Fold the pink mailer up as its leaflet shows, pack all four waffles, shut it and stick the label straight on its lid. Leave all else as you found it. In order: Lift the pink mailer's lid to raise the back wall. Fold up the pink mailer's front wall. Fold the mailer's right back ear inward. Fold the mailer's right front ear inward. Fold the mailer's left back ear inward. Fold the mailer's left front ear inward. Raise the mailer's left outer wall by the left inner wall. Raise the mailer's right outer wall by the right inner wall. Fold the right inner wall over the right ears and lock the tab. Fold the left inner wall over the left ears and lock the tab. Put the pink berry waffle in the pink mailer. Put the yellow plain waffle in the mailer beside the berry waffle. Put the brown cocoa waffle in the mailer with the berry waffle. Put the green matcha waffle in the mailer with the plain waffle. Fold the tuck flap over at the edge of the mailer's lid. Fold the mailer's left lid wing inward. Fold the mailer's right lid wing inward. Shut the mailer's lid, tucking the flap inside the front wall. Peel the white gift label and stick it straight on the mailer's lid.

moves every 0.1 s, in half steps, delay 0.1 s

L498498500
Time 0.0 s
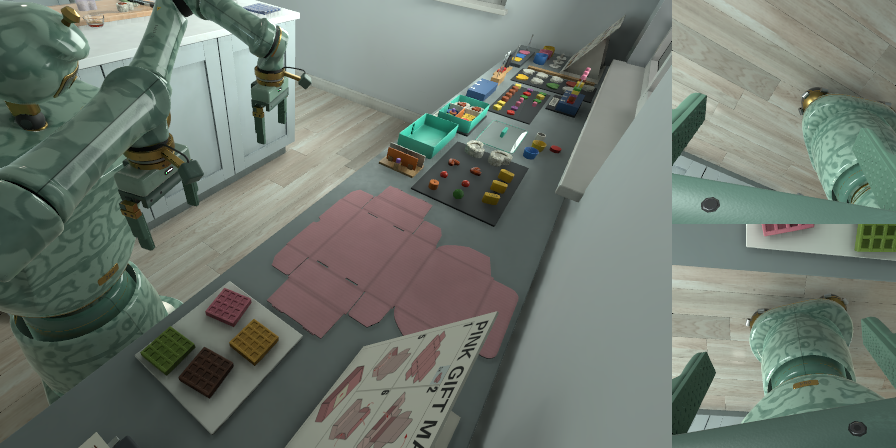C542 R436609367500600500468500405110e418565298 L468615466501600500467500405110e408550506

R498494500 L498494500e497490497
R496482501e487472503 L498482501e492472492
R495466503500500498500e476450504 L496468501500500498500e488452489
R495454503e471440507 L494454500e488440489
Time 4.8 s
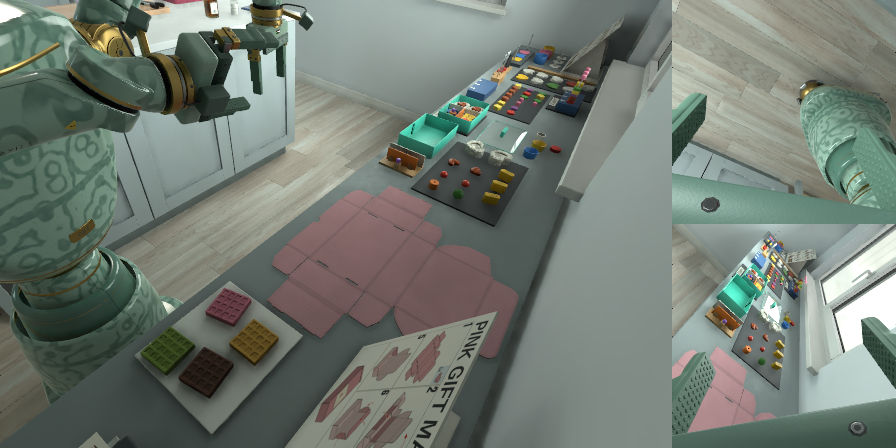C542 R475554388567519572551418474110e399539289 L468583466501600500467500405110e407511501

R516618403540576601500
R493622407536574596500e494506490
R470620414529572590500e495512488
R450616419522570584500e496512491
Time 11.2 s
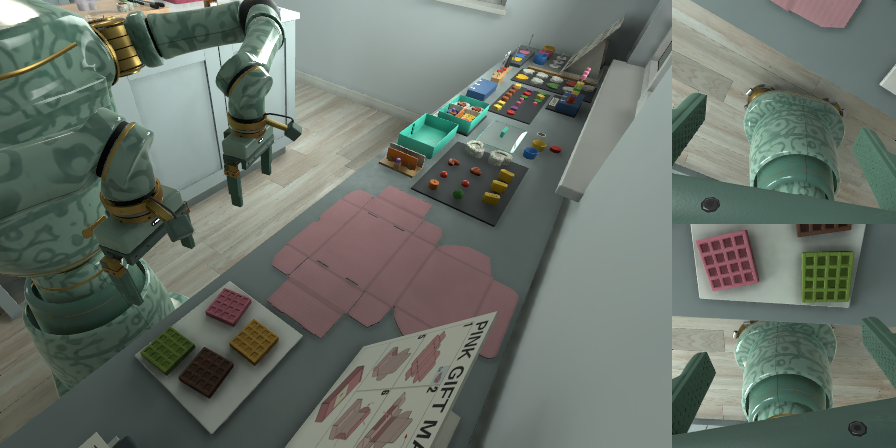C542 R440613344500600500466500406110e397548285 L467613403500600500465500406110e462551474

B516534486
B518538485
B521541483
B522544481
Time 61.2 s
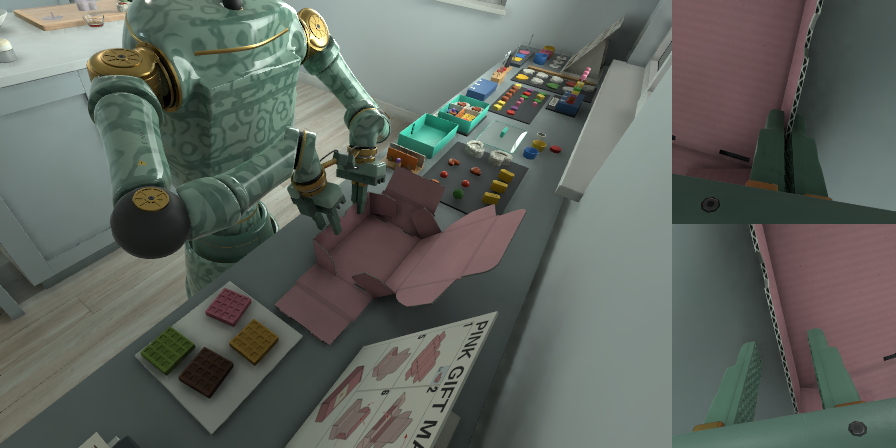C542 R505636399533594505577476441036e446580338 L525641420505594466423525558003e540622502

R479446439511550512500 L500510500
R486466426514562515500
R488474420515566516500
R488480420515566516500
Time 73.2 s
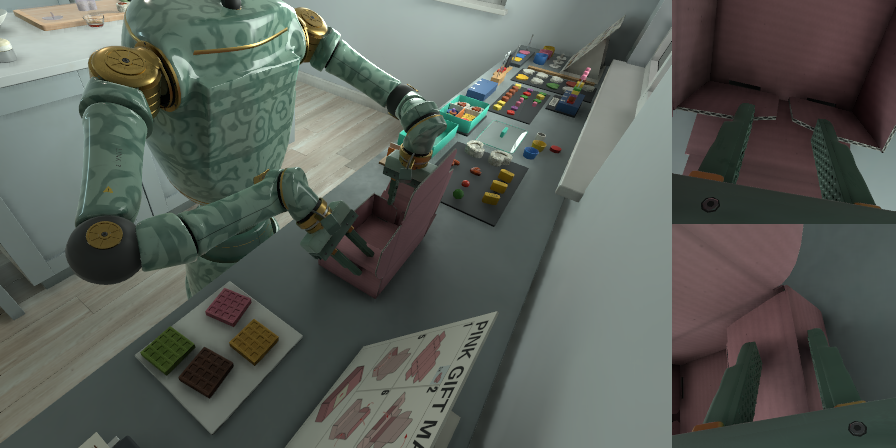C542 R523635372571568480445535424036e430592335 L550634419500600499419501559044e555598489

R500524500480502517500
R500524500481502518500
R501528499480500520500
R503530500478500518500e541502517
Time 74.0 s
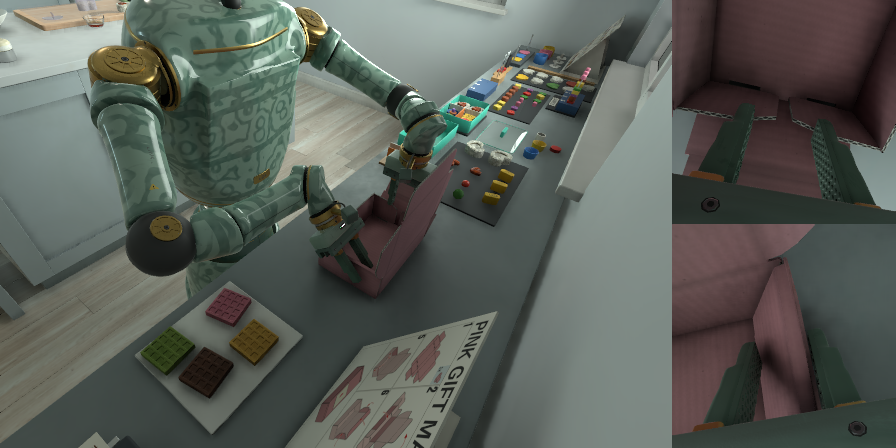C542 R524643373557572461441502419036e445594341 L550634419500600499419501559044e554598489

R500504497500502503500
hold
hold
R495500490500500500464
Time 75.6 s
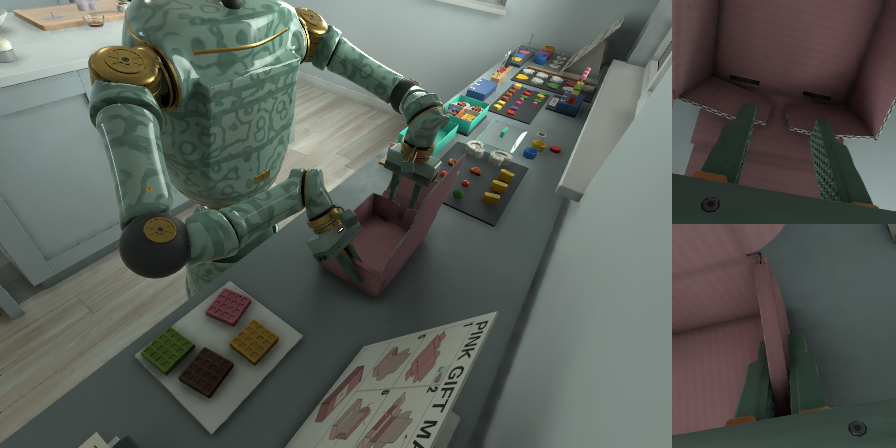C542 R523644370556573460441500419009e443594340 L550628419500600499419500558042e556594489

R500532500 L526432531488462505500
R500532500 L535446542485446508500
L540470546484436512500
L545488543485434516500
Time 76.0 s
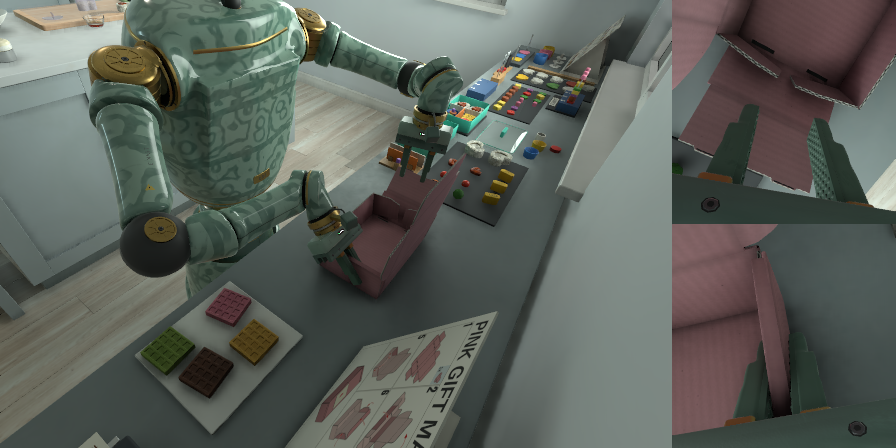C542 R522645370554574460441499419010e443594341 L555615426498599490405501531038e560586497

L546498541486436519500e496512574
L549502538484436521497
L548504537484436521500
L548508537486436522500
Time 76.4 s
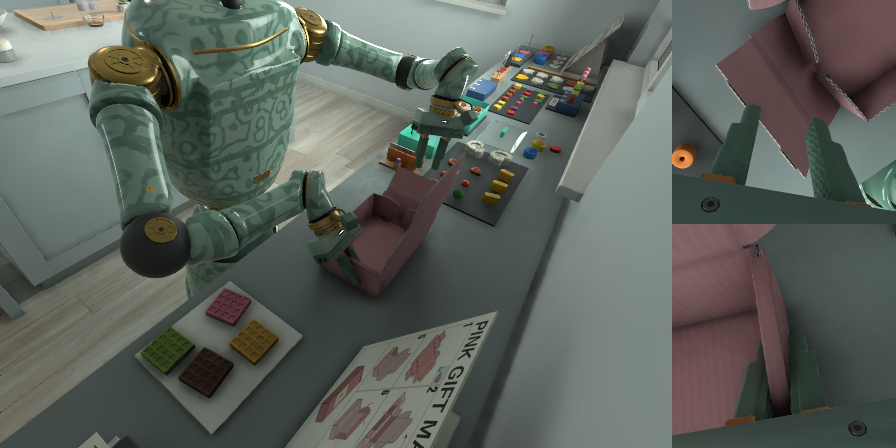C542 R522646370554574461441500419009e443594341 L565614435492596475402487483035e560587514

L546516535484438524500
L546530533483440525500
L544544528483440528500
L538558520481444531500
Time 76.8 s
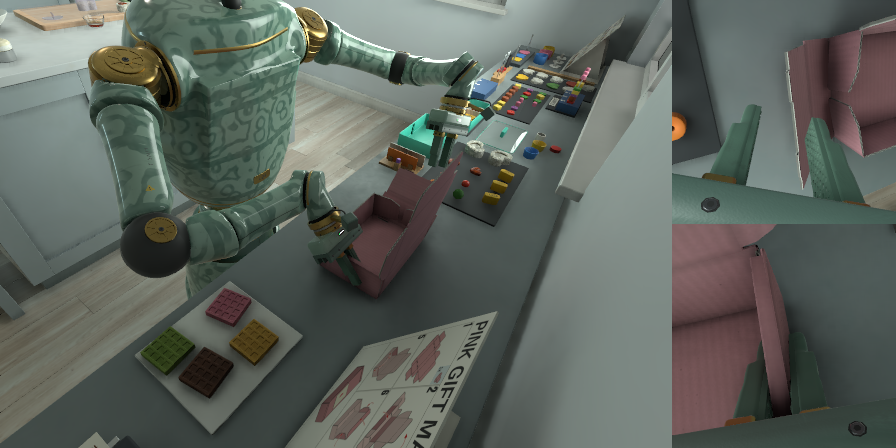C542 R522646371553575461441500419009e443594341 L574618442490591461420469449035e556589529

L529568510478450528500e464542543
L508566491480468520500
L489554477482486511500
L487532478
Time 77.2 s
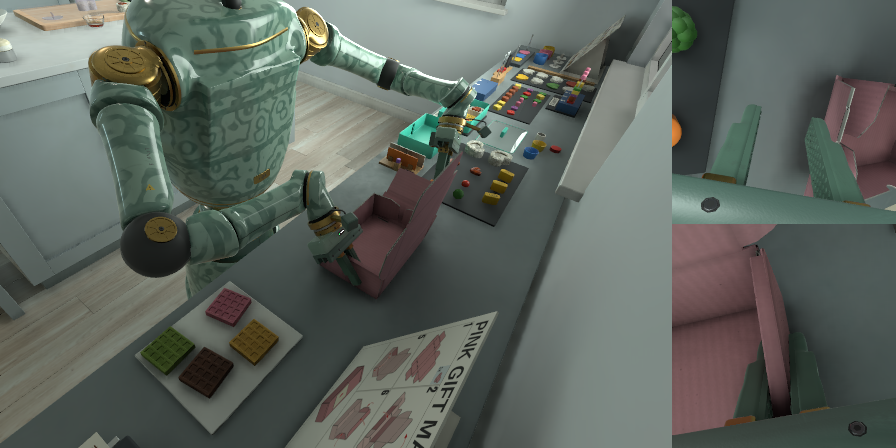C542 R522646371553575461441500419009e443594341 L579632444488581443451445432035e550597537

hold
hold
L501500499500500500500
R501522499497500495510 L500504497
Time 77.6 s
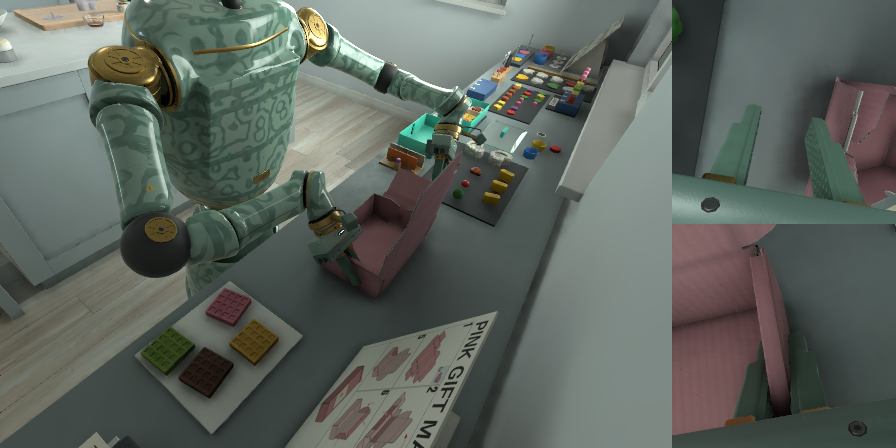C542 R522646371553575461441500419009e443594341 L577635442488579440452443434035e548600537

R501522499497500495506 L492516485
L483524471499500499500
L476504463495496493500
L475476462494490489500
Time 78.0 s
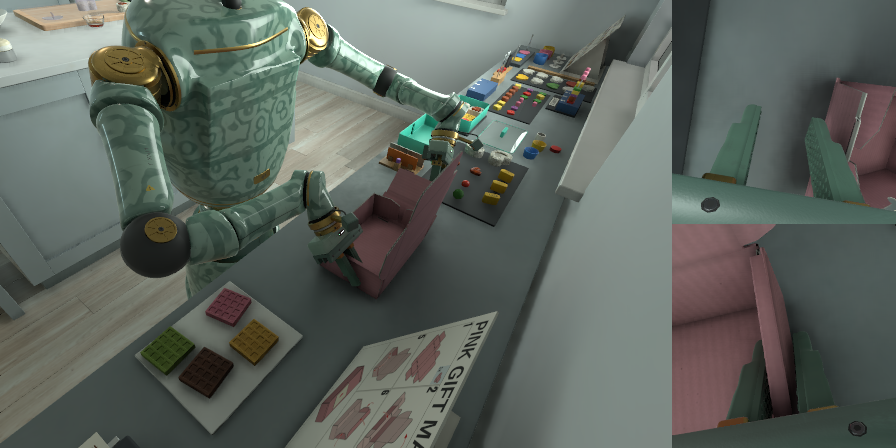C542 R522646371553575462441500419015e443594341 L575638438489579439452443434035e548602536

L473460461491488486500
L470460458489488485500
L464468450485484481500
L458480442483480477500
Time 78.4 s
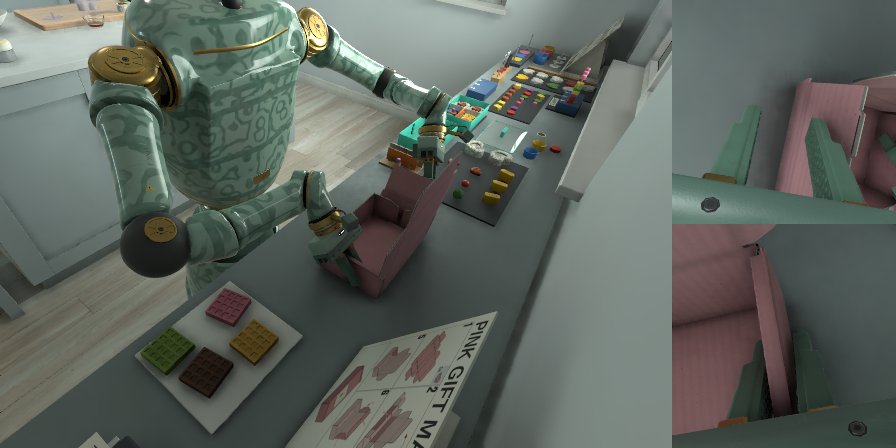C542 R522646371553575462442500419015e443594341 L569630429504575433451443434035e547603535

R503518497 L457492440481478476500
R503516497 L463502446483480477500
L467514452488486484500
L472522456493490486500
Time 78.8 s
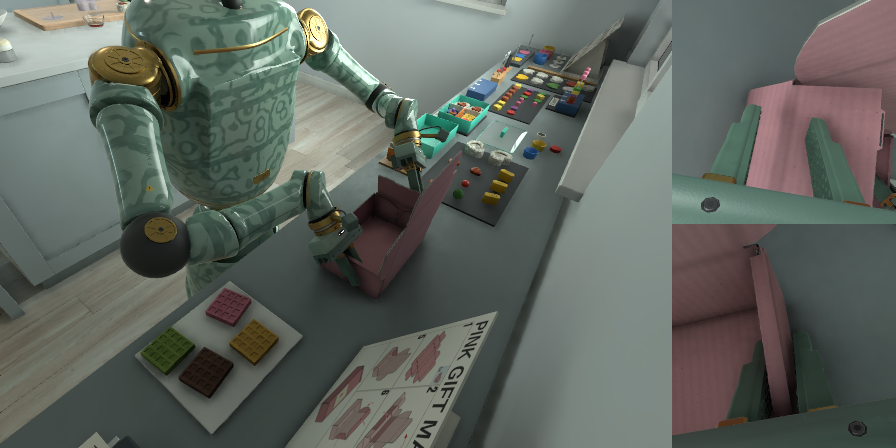C542 R522646371553575462442500419015e443594341 L560629418526563427452443434034e543613529

L483524471508496485503
L491524486523500483500
L497520495530500481500
R503518497496502496500 L501520496531500480500
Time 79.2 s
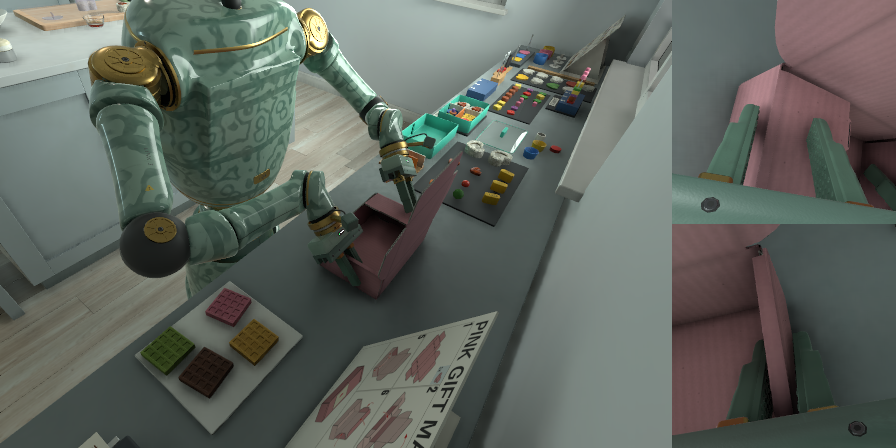C542 R522646371554575462442500419015e443594341 L557632413534563431449451430037e540620520

L503518497526502483500
L501518499522502484500
L501520499520500486500
L500524497520500486500
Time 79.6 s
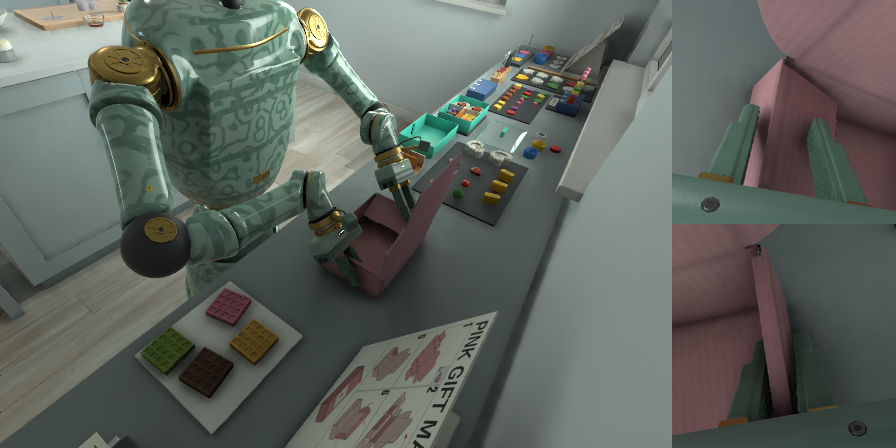C542 R522646371553575461441500419015e443594341 L556635412544570444443474422037e541621512

L500528497523500486500
L501530499525500484500
L503532500523500486500
L501530499518500489500
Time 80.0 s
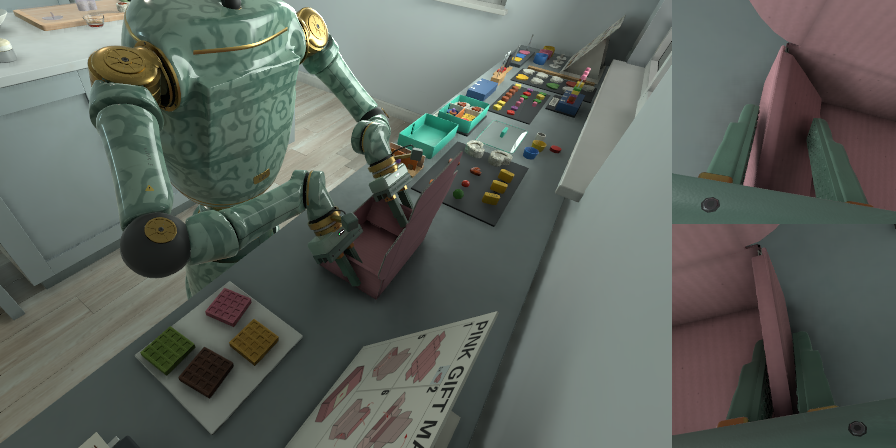C542 R522646371553575461441500419015e443594341 L556640412552572455441493420037e539622505

L503520500511500494500
hold
hold
hold
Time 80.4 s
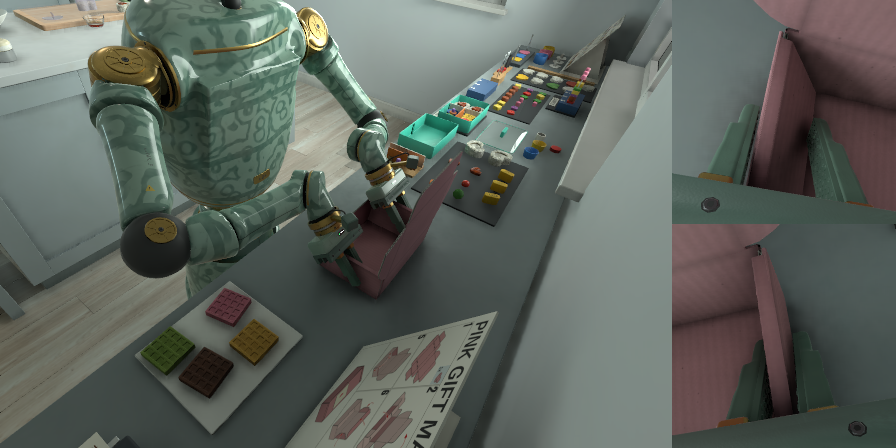C542 R522646371553575461441500419015e443594341 L556643412555573459441500419037e538624503

L510502509501500501463
L515502516
L512500513
L509502508
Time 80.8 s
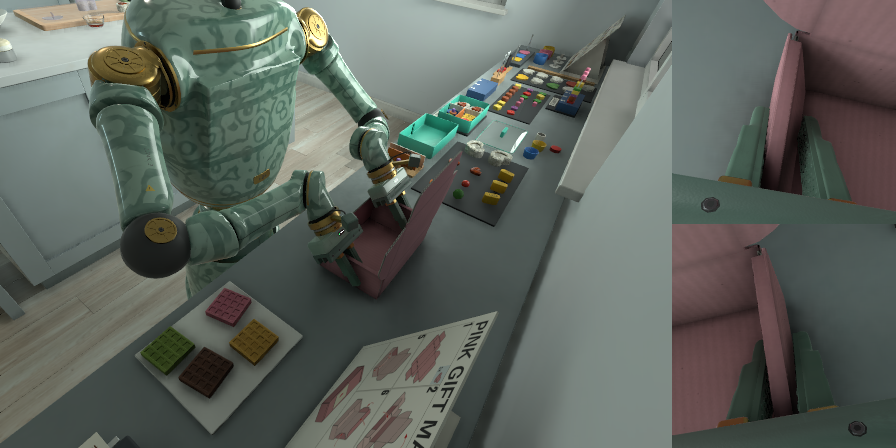C542 R522646371554575461441500419015e443594341 L557643413554573459440499420021e539623505

L507502504503498497500
L506504502
hold
hold
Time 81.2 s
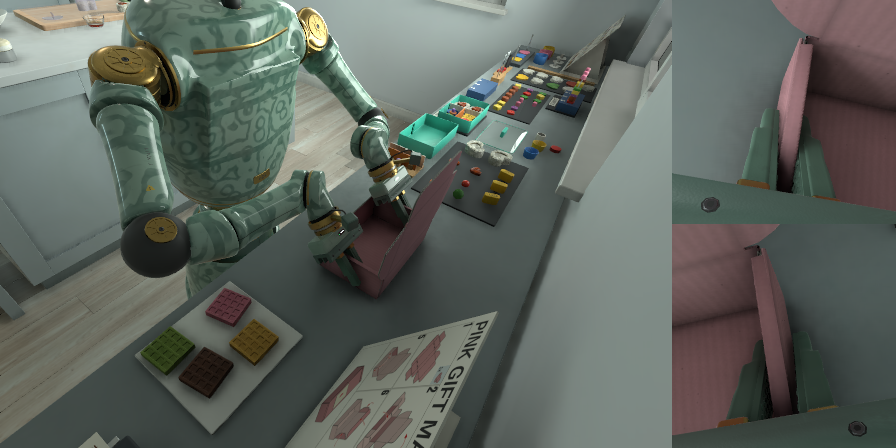C542 R522646371553575461441500419015e444594341 L558642415555573459441499419009e539623506

hold
L501512499501500501497
L501520499
L501530499
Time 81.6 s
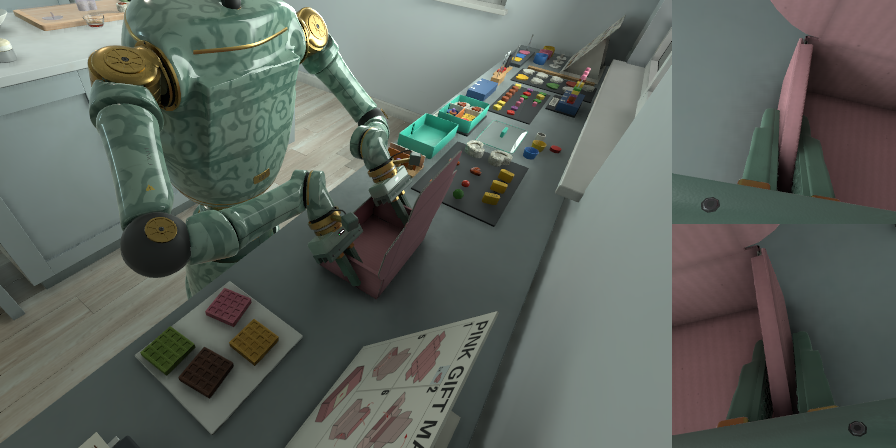C542 R522646371554575461441500419015e444594341 L558642415556573460441500419009e539623505

L501534499501500501506
L503532497
hold
hold
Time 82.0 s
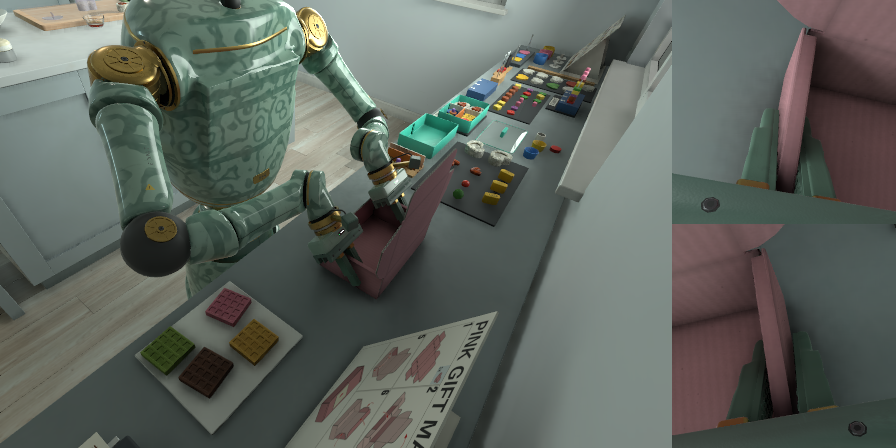C542 R522646371554575461441500419015e444594341 L558644415554574461441501419010e538623506

L504520496497500497500
hold
hold
R503518497497502495540 L504520496497500497526
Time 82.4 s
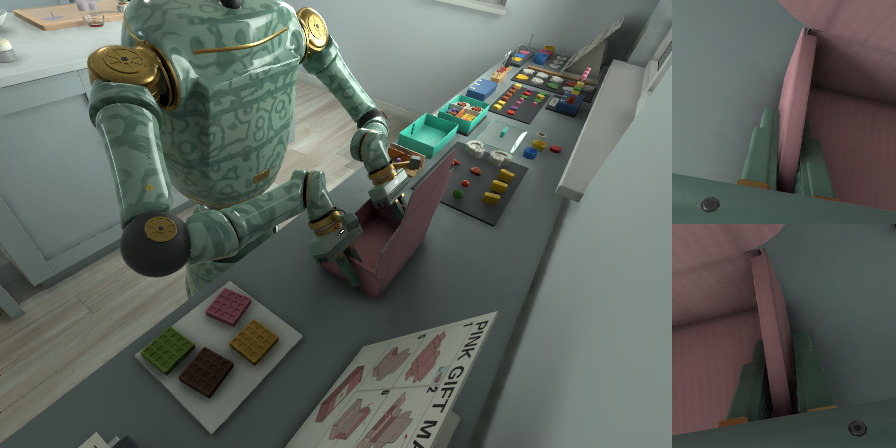C542 R522646371553575461441500419015e444594341 L558644415554574461441500419009e538623506

R503518497497502495540
R503518497496500496540
R503518497496500496517
hold
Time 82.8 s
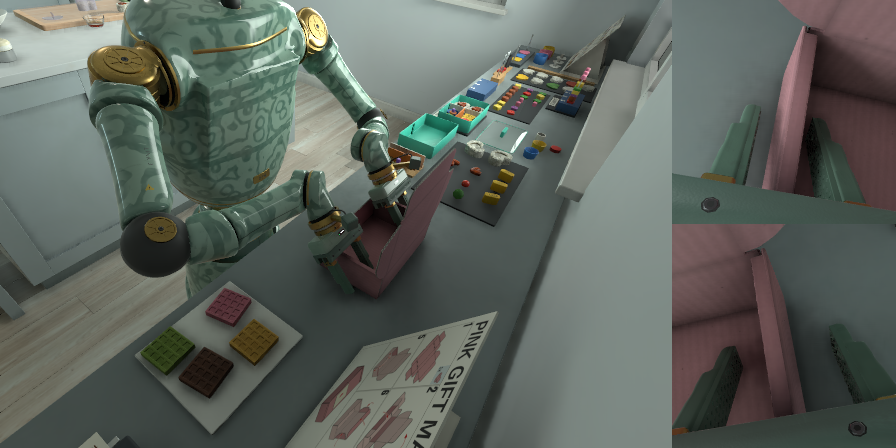C542 R522646371553575461441500419072e444594341 L557645415554575461441500419035e538623505

L505518497
hold
hold
R503502497 L505506497
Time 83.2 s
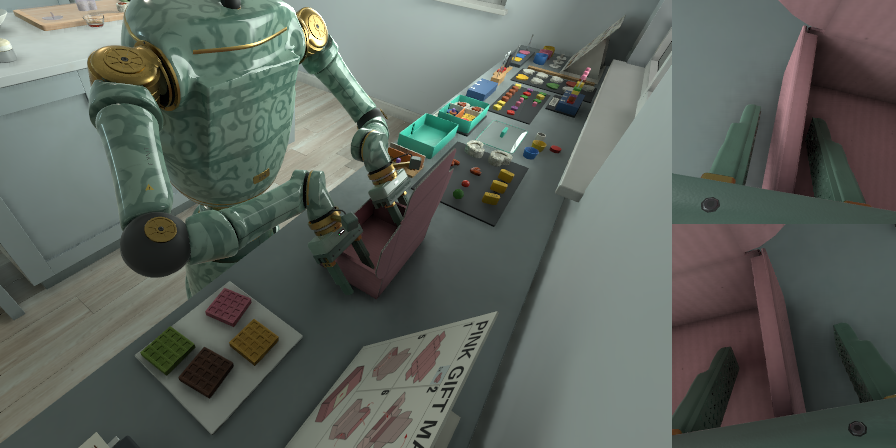C542 R522646371554575461441500419072e444594341 L557645415554575461441500419035e538623505

R503474497e504486496 L505484497e508494499
R497436500501502501500e505462488 L504452498499500499500
R485404505509502514500e507436483 L496422504505500507500
R459404501519500524500 L488412519512500516500
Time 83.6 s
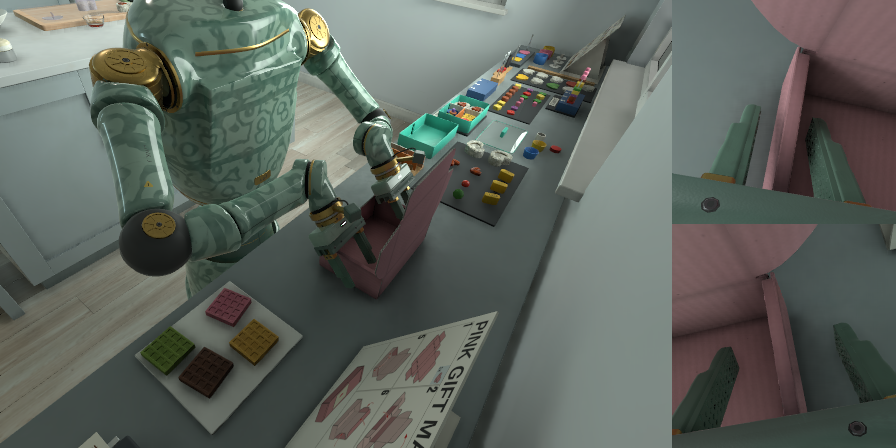C542 R522637370551577462441500419072e444590339 L558638415553575461441500419035e540622504

R431426484525500532500 L489418533520500526500e527466460
R409450470526500534500 L495430551523502531500e565418496
R394466465526498534500 L500444572526502534500e589376541
R383480472525492535500 L504456589528500535500e579364567
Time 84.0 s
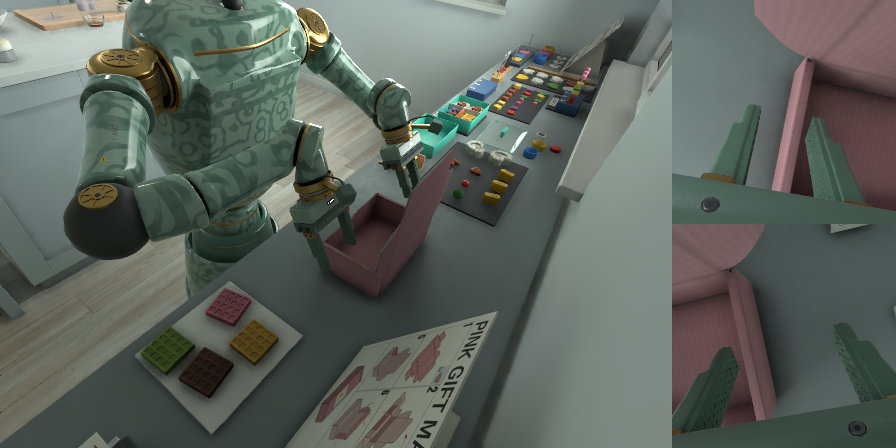C542 R506623366532592476441500419072e437576333 L556622423537589472440500420035e548613499

R377494485522486535500 L506462593526498537500e551386572
R376506495519480533500 L504466586523498534500e528416562
R375516502519478530500 L505472573520500529500e514440550
R381526493516480525500 L503480548514500520500e508462531
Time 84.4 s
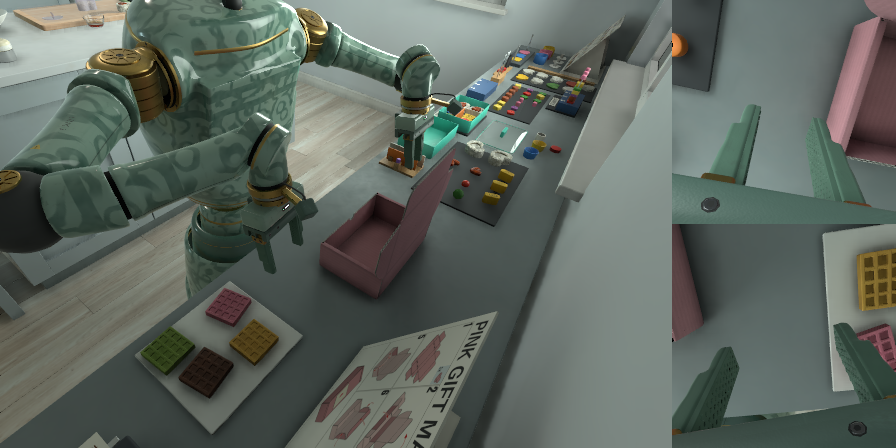C542 R481622363511599493451499413072e416571330 L558614441515598489441500419035e559589513

R389538474511484518500 L500490521
R407544463505490510500
R427542462500494506500
R452530473
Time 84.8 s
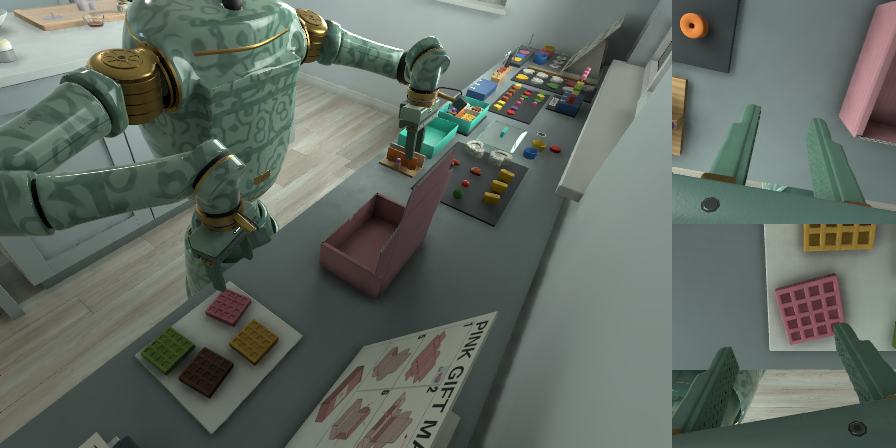C542 R459630358501600500460500408072e394571332 L558613446509599493441500419035e560585517

R479512487
R496502496
R500500500500500500500
hold
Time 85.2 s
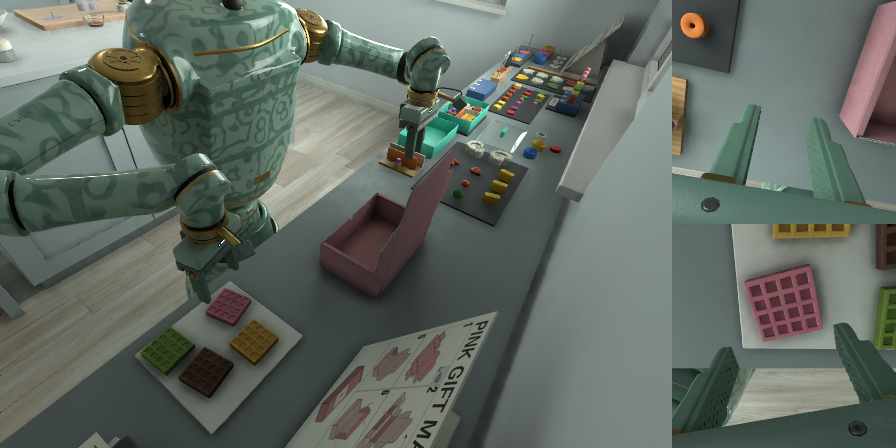C542 R455633355500600500461500408072e386571335 L558613446509599493441500419035e560585517

hold
R511532494500498500500
R520564486
R516570488
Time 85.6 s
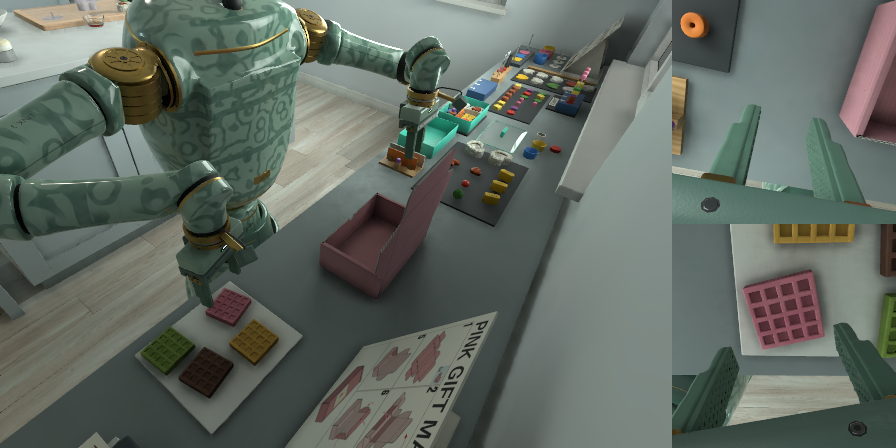C542 R456637354500600500462500408072e387572334 L558613446509599493441500419035e560584517

R507558495
R500542500
R499528501
R500514500
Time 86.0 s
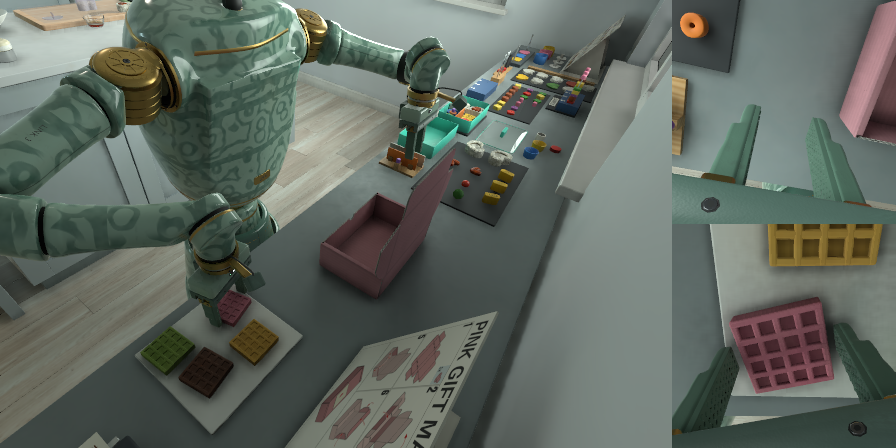C542 R458648353500600500462500408072e391577334 L558613446509599493441500419035e560585517

hold
hold
R500500500500498500485
hold
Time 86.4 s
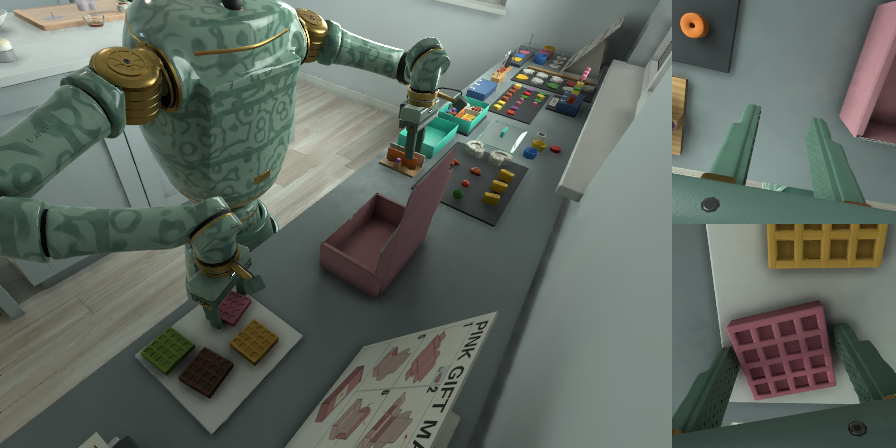C542 R458649353500600500462500408072e391577334 L558613446509599493441500419035e560585517

R499500501500500500500
hold
hold
hold
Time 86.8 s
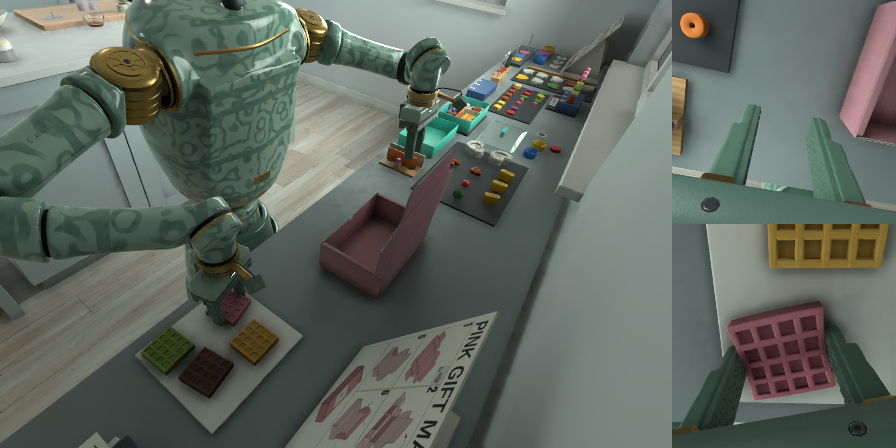C542 R458649353500600500462500407058e391577334 L558613446508599493441500419035e560585517

R500488500
R500468500
R501436501
R504402504
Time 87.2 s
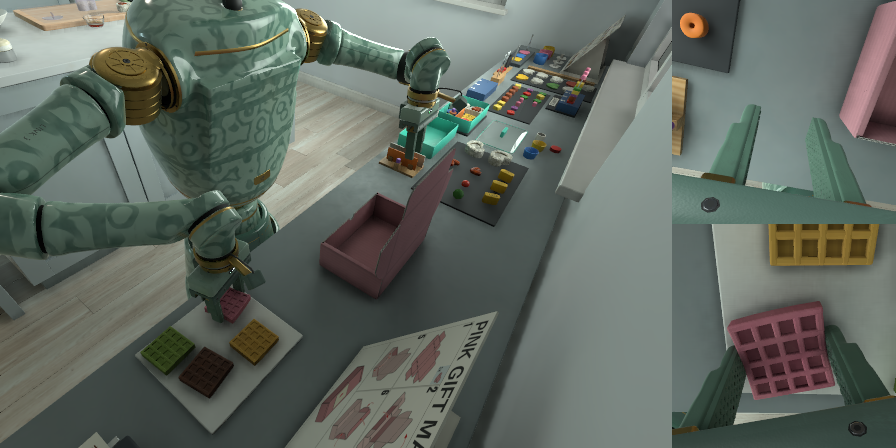C542 R458645353500600500462500407058e390576334 L558613446508599493441500419035e560585517

R523394510500504500500
R558412519501512501500
R592440525501516501500e609484476 L501500501
R613466533501518501500
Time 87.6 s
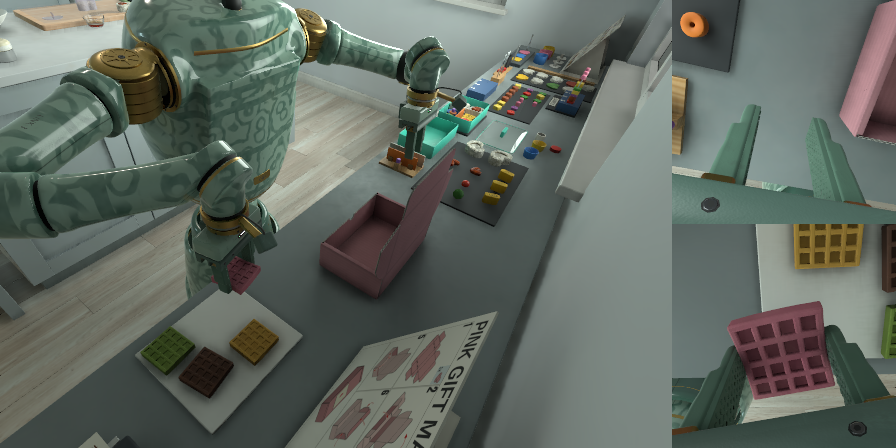C542 R466626356500600500457500410057e396572332 L558613446509599493441500419035e560585517

R617480537500520500500
R619486541500520500500
R614492550501514499500
R606498564501510499500
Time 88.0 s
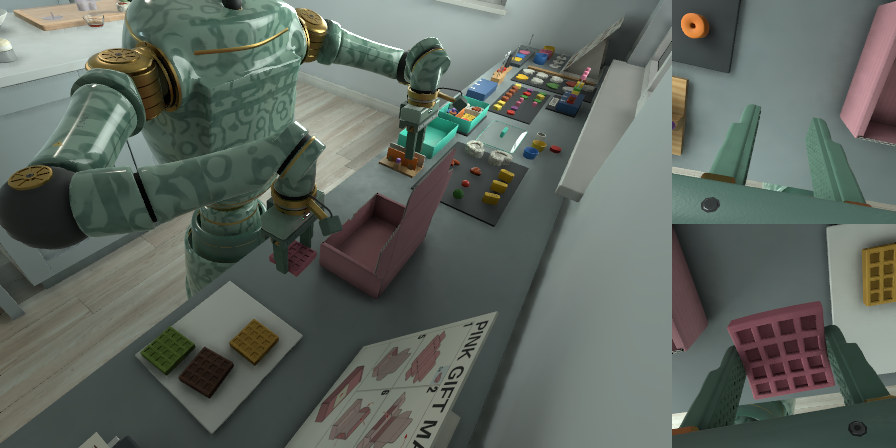C542 R491622363499600500445499416057e424569330 L558613446509599493441500419035e560585517

R597502575
R593506582500504497500
R593508585e605508556
R592510586e605512566
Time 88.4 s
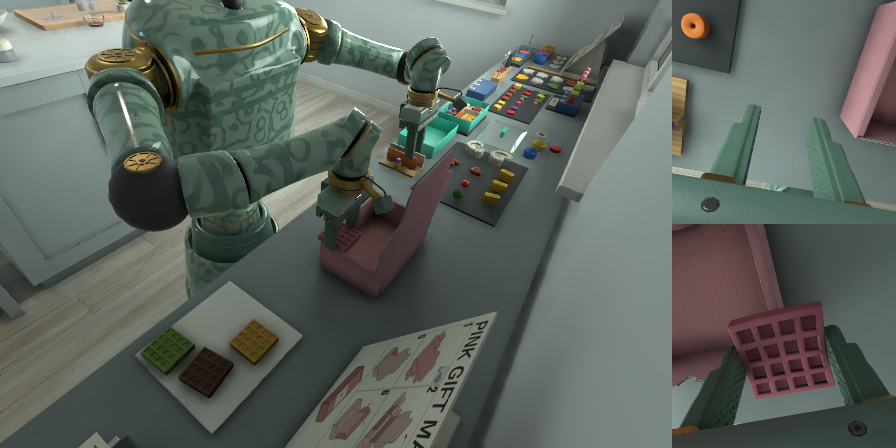C542 R512623379499600500442499419057e449568338 L558613446509599493441500419035e560584517

R592510586e598510573
R592508586e592508584
R584506580501502499500e577508584
R574506571
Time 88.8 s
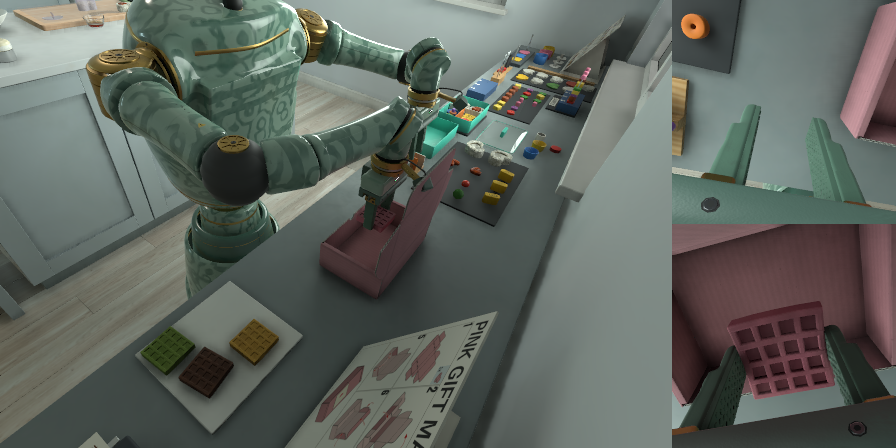C542 R532624397499600500441499419057e471569354 L558613446509599493441500419035e560584517

R553506549
R524504524500500497500
hold
hold
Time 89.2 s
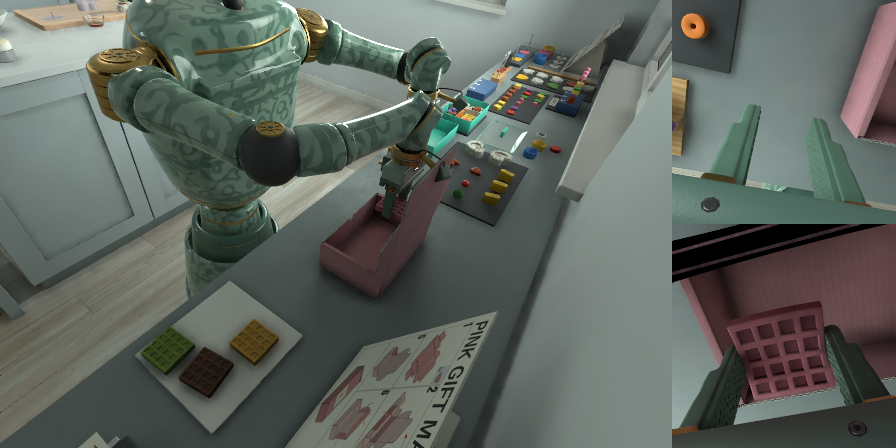C542 R541625405499600500441499419057e480570366 L558613446508599493441500419035e560585517

hold
R501524499
R502546494
R501556493
